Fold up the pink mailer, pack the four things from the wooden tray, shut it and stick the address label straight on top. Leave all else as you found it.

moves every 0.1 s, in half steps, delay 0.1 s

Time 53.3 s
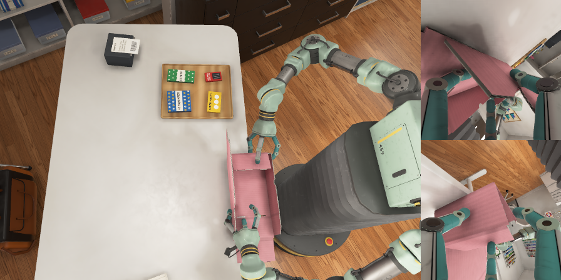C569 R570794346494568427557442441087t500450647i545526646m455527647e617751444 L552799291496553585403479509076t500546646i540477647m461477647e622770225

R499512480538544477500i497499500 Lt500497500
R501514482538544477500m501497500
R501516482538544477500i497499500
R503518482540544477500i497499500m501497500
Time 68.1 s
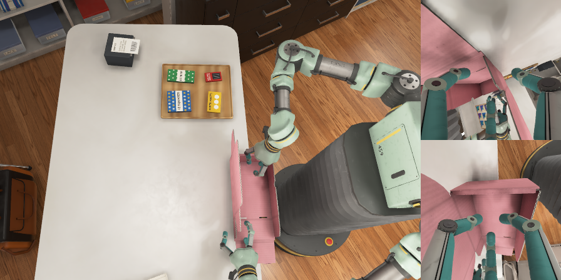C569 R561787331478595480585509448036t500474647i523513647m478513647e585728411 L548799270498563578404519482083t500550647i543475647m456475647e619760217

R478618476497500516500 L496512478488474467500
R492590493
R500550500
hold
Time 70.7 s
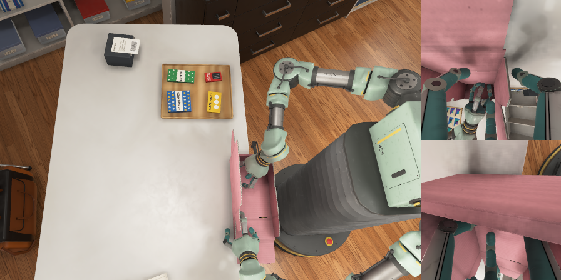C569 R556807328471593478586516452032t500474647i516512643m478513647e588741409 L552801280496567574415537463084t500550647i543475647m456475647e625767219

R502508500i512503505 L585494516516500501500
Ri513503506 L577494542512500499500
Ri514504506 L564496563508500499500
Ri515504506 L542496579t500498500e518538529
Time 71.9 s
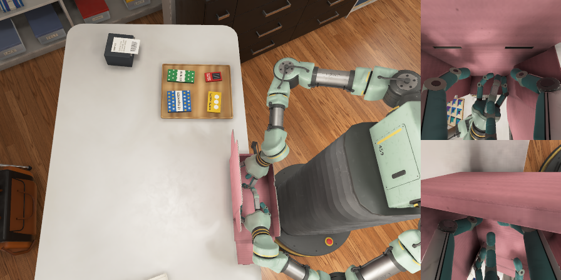C569 R556807327470593477586516452032t500474647i519511645m478512646e587741408 L561800305497559581415541467083t500548647i543475647m457474647e627777229

Ri522508506 L556496450m500501500
Ri523509506 L556496424t500502500
Ri524509506 L539496403
Ri524510506 L522498383
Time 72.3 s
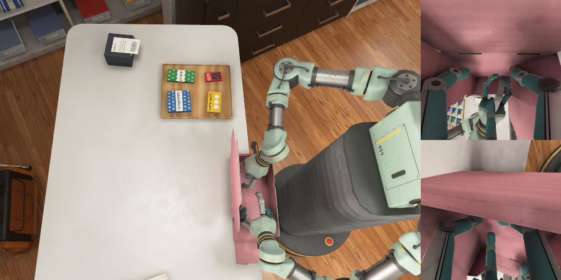C569 R556806327470593477586516452033t500474647i519511645m478513647e587741409 L568800296496559581415540466082t500549647i542476647m456475647e635776220

Ri525510506 L513498371e537466438
Ri525510506 L512498362
Ri526510506 L531500382i502498500
R504516506500500500500i526511505 L568504423i501499500
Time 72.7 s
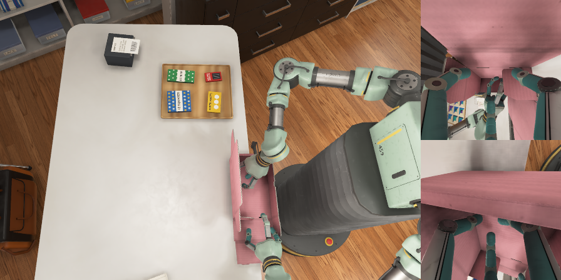C569 R556806327470593477586516452034t500474647i520512646m478513647e587740408 L571800275496559581415540466084t500550647i543475647m456475647e642770209

R504516506i526511505 L583506490
L561502569
Ri526512505 L529500602
Ri526512505 L506498587
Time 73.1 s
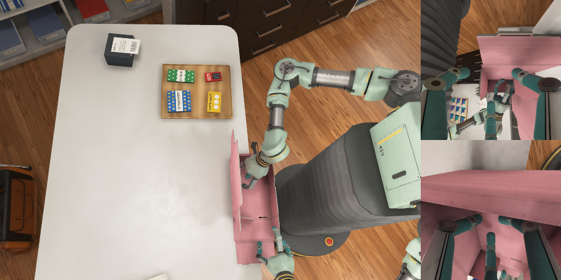C569 R556806327470593477586517452034t500474647i521511646m478513647e587740409 L582801274496559581415540466084t500550647i544475647m456475647e650772207

Ri527513505 L485496539
L460494499
Ri528512505 L437492485
Ri529512505 L420492494e428492529
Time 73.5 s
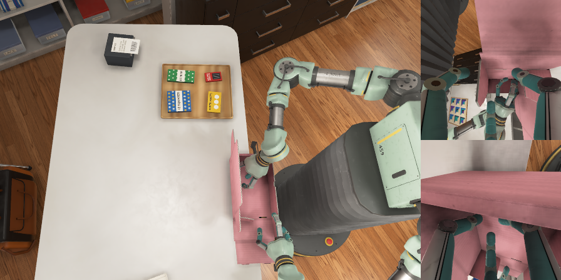C569 R556806327470592477586517452034t500474647i521512646m478513647e587740409 L578801280496559581415540466084t500550647i544475647m456475647e645773210

L417492516
L421492540i499501500
Ri529513504 L434492559
L453494575i497503500
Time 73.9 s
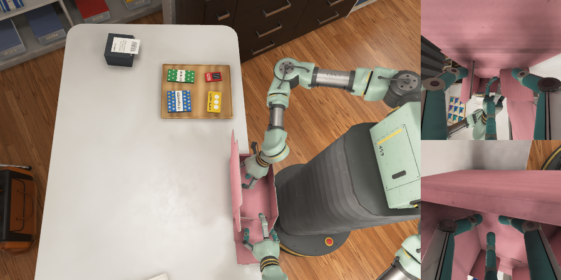C569 R556806327470593477586517452035t500474647i521512646m478513647e587740409 L565800283497559581415541467086t500550647i545473647m456475647e633772217

Ri529513504 L474496584
L500498590i496503500
L524500588
Ri528514504 L548502582i497501499
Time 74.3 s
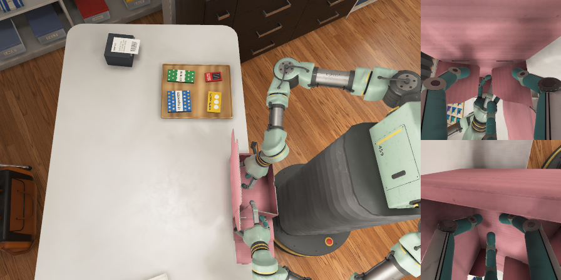C569 R555806327470593477586517452036t500474647i524512646m478513647e587740409 L561800296496559581415541466084t500550646i544476647m456475647e628775224

Ri527515504 L552502562
L539500537i499499500
Ri527515505 L510498507i500498500e503508508
L474496474i501497500
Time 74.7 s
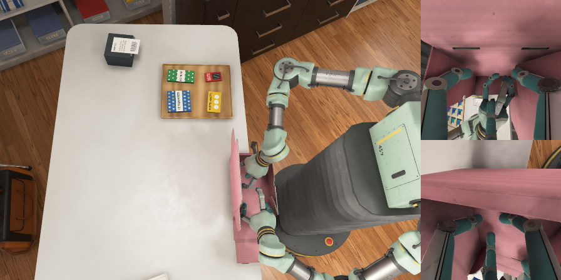C569 R555806327470593477586517452036t500474647i524513646m478513647e587740409 L568800305496559580415540466082t500550646i541478646m456475647e631778226

L452494446i501497500
Ri526514505 L452494420i502497500
L473492398
Ri525514505 L501488378i502499501
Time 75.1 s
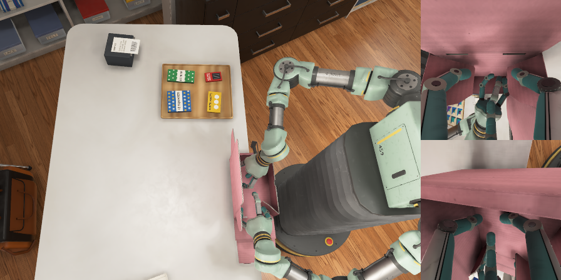C569 R555806327470593477586517452036t500474647i524513646m478513647e587740409 L561800296497559581415541467083t500549646i542475646m456475647e629774223

L522482363500498500500
L540480361502496496500i501501500
Ri524514505 L556484364503488484500e567468427
L577490375506478466500
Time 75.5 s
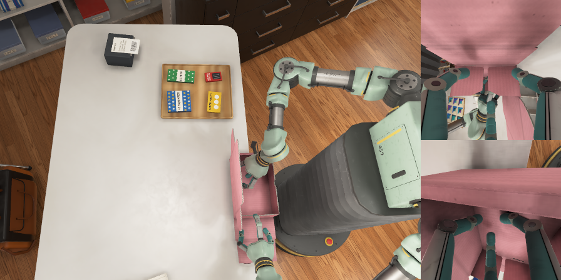C569 R555806327470593478586517452037t500474647i524513646m478513647e587740409 L565798274496558581416542465084t500550647i543475647m456475647e637768209

Ri523514505 L596496389510466451500
L611502400513458437500
L617508406515456431500
Ri522513505 L615516408515456429500
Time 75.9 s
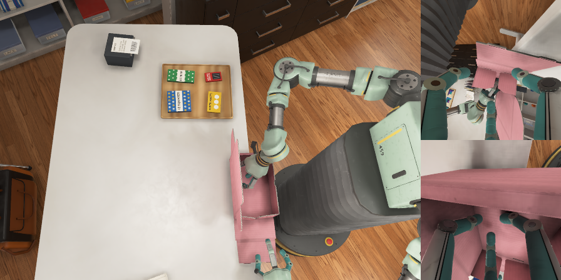C569 R555806327470593478586517452036t500474647i524513646m478513647e587740409 L580797255496555583439564454084t500550647i543475646m456475647e656764199

L598540417513462437500
L567578435509472453500
Ri521514505 L531612456506484472500e505532520
Ri521514506 L504636478
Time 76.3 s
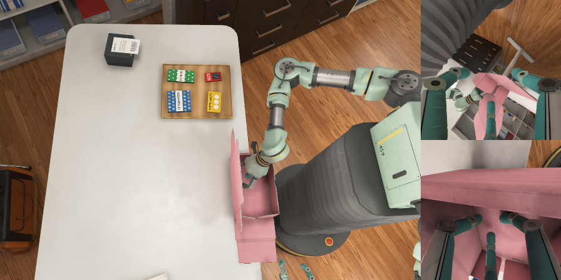C569 R556806327470593478586517452036t500474647i524513646m478513647e587740409 L595805241495550586474583450084t500550647i544475646m456475647e666763196

L485632511
Ri521514506 L470608556498500498500
L466570576
Ri521514505 L475536562
